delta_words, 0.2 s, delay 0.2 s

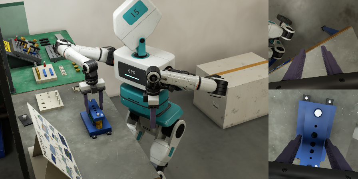R -237 1044 1578, 0 100 0, 93 0 37, 66. L 70 976 1350, 0 100 0, -2 0 -100, 44. Base. Camera 1994, -1 51 86, 100 2 0

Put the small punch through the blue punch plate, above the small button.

R up 15 away 1 L right 0 tipaway 0 B500500500
